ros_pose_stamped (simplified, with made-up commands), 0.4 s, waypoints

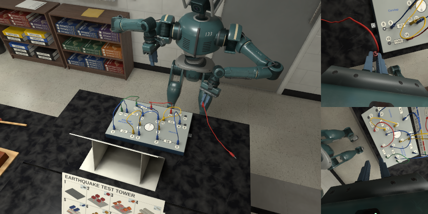R 401 -200 1170, 4 14 -99, 97 -25 0, 26. L 423 115 947, 38 -19 -90, -42 -91 1, 11. Base. Camera 1370 73 1883, -66 -16 -73, -25 97 2
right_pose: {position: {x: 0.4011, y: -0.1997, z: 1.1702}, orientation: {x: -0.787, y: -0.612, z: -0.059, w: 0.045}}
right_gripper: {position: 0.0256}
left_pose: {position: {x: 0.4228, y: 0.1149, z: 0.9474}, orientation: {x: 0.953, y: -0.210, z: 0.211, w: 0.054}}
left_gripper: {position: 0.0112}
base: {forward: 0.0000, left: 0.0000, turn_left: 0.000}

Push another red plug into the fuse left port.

right_pose: {position: {x: 0.4012, y: -0.1996, z: 1.1702}, orientation: {x: -0.787, y: -0.612, z: -0.059, w: 0.045}}
left_pose: {position: {x: 0.4443, y: 0.0425, z: 0.9195}, orientation: {x: 0.864, y: -0.388, z: 0.290, w: 0.138}}
left_gripper: {position: 0.0004}
base: {forward: 0.0002, left: 0.0000, turn_left: 0.000}
